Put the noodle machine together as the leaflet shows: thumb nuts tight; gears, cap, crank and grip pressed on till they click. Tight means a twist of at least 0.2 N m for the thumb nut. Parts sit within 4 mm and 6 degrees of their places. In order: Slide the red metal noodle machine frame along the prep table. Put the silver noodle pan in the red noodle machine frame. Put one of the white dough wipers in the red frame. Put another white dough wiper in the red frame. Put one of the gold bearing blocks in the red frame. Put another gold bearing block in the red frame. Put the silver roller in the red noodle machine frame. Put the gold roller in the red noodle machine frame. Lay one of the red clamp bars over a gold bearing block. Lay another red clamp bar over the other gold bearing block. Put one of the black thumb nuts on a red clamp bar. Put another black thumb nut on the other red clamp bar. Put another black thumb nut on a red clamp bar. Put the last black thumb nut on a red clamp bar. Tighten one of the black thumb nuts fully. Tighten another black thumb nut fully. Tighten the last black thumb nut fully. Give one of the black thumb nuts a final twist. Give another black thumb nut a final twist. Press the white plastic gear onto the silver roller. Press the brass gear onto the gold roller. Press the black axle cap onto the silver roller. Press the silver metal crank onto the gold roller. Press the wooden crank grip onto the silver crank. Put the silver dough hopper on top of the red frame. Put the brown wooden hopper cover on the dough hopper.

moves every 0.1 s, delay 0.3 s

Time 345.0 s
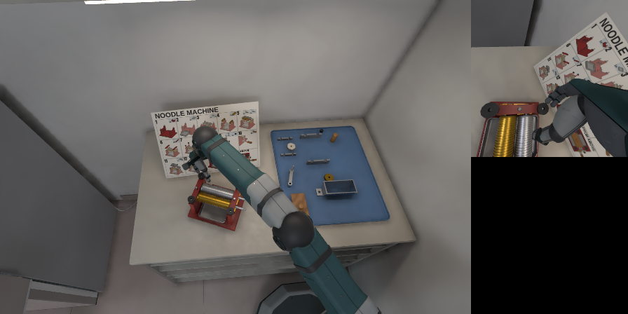C559 R474713363529592474436539566058t515509625i523582626m506584625e537654292

R511502503502491498500
R498501510495529505500
R498501514492549509500
R505501513492554510500m499497500
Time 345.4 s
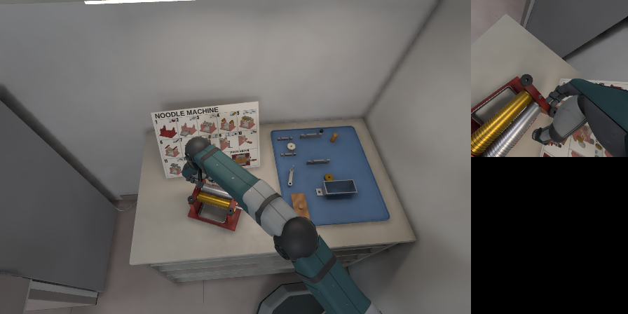C559 R477713359543590498415541533061t515509625i523584626m507587625e538646287

R512500510492556510500m498496500
R514501507491556510500m498494500
R514501498491554510500m499492500
R514501492493546508500m500495499
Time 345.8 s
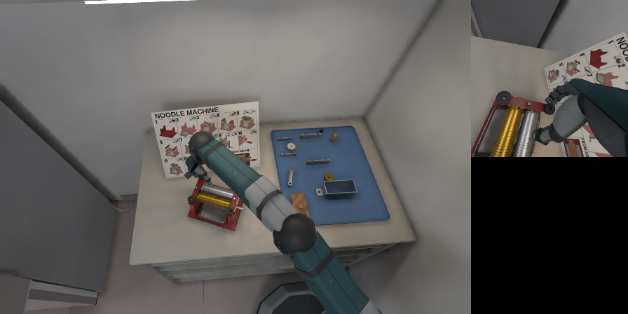C559 R476713362520592467447538576063t515509625i524586626m507589626e540648290

R511499502498513502500i498493500m501500500
R504498515503477494500i498490500m500502500
R488499515506454490500i499492499m500503500
R476500504507450491500i500499500m500502500
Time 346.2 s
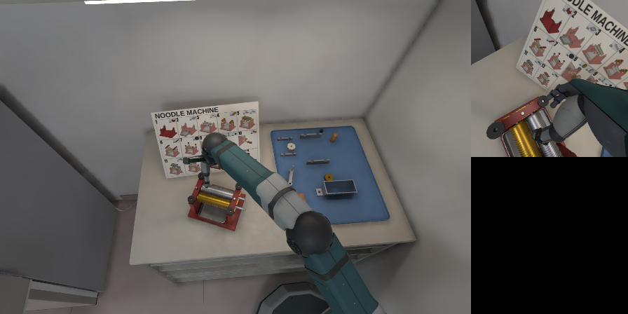C559 R481713363493590457484541590059t515509625i523586625m506582625e545641288

R479500497505466494500i501502500
hold
R500500500500498500500
hold
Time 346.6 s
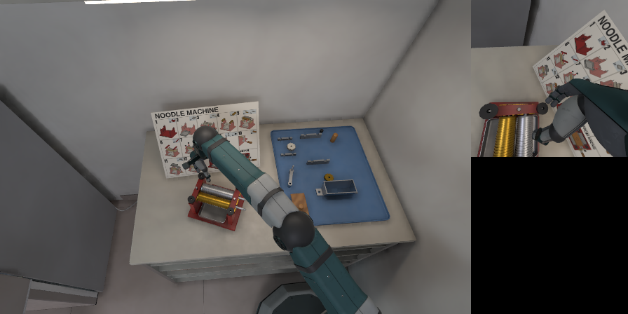C559 R475713365524592469443539573059t515509625i523583625m506584625e538656293

hold
hold
hold
R495500486503477496500
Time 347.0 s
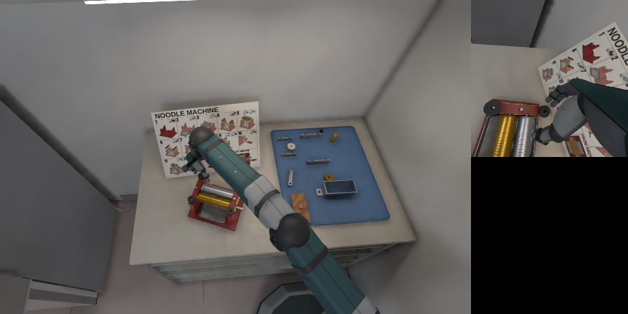C559 R475713365524592470442539572060t515509625i524584625m506584625e538656293

R492500474506455492500
R503500478508447491500
R517502492507456492500
R512502504502491498500
R498501510495529505500
